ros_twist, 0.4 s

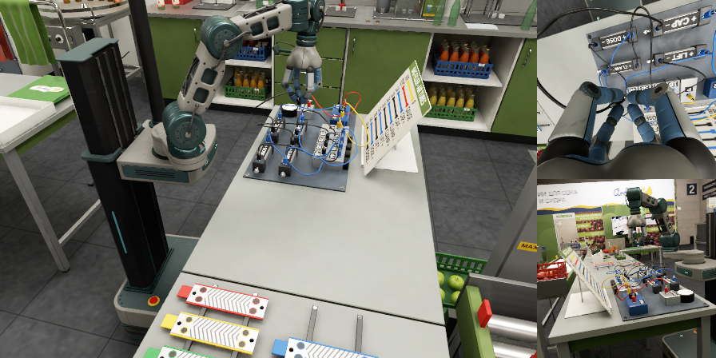R 481 77 1094, -3 -11 -99, 88 46 -8, 16, tips 0 -20 155, 15 0 154, 0 15 154, -20 0 156. Base. Camera 563 -1046 1584, -13 80 -59, 99 16 -1

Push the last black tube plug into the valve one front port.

twist: {linear: {x: 0.008, y: 0.004, z: -0.004}, angular: {x: 0.15, y: -0.04, z: 0.27}}
gripper: {position: 0.013}
thumb: {thumb_x: 0.000, thumb_y: 0.000, thumb_z: 0.000}
index: {index_x: 0.000, index_y: 0.000, index_z: 0.000}
middle: {middle_x: 0.000, middle_y: 0.000, middle_z: 0.000}
ring: {ring_x: 0.000, ring_y: 0.000, ring_z: 0.000}
cmd_vel: {linear: {x: 0.000, y: 0.000}, angular: {z: 0.000}}
